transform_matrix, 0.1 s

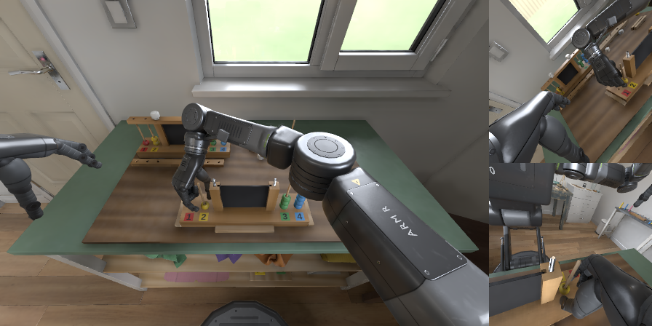R 416 119 64, -22 -27 -94, -77 64 0, 19, tips 15 23 124, 15 71 125, 7 43 74, -10 40 66, -21 39 60. L 356 333 223, 0 0 -100, -97 26 0, 96, tips 15 12 123, 21 -106 124, 4 -106 125, -13 -107 122, -28 -104 102. Base. Head 0 37. Camera 159 3 488, 69 0 -72, 0 -100 0
right matrix: -0.600 -0.768 -0.224 0.416 -0.720 0.641 -0.267 0.119 0.349 0.001 -0.937 0.064; gripper: 0.019; thumb: 0.015 0.023 0.124; index: 0.015 0.071 0.125; middle: 0.007 0.043 0.074; ring: -0.010 0.040 0.066; little: -0.021 0.039 0.060
left matrix: -0.256 -0.967 -0.001 0.356 -0.967 0.256 0.002 0.333 -0.001 0.001 -1.000 0.223; gripper: 0.096; thumb: 0.015 0.012 0.123; index: 0.021 -0.106 0.124; middle: 0.004 -0.106 0.125; ring: -0.013 -0.107 0.122; little: -0.028 -0.104 0.102
base: 0.000 0.000 0.000
head: -0.001 0.647

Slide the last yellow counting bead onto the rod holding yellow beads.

right matrix: -0.637 -0.733 -0.239 0.434 -0.687 0.680 -0.257 0.121 0.351 0.001 -0.937 0.085; index: 0.015 0.070 0.125
left matrix: -0.256 -0.967 -0.001 0.356 -0.967 0.256 0.002 0.334 -0.001 0.001 -1.000 0.222
